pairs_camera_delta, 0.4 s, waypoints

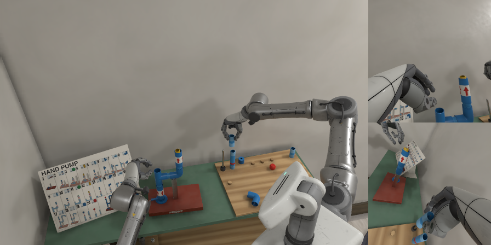R 228 70 1615, 5 81 59, -92 -19 35, 18, tips 16 33 134, 27 67 135, 7 68 135, -11 46 60. L -151 197 1453, 49 7 87, 31 92 -25, 12, tips 16 -37 134, 26 -64 135, 6 -65 135, -11 -44 71. Base. Camera 1300, -6 -81 -58

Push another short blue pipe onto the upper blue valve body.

R: position x=-85 y=-13 z=-60 rotation rx=-0.6 ry=-8.9 rz=-6.6 grip=-14 thumb thumb_x=+0 thumb_y=+14 thumb_z=-4 index index_x=-2 index_y=-6 index_z=-2 middle middle_x=+0 middle_y=-7 middle_z=-3 ring ring_x=+0 ring_y=-1 ring_z=+1 | L: position x=+0 y=+0 z=+0 grip=+1 thumb thumb_x=+0 thumb_y=+0 thumb_z=+0 index index_x=+0 index_y=+0 index_z=+0 middle middle_x=+0 middle_y=+0 middle_z=+0 ring ring_x=+0 ring_y=+0 ring_z=-1 | base forward=+0 left=+0 turn_left=+0.0
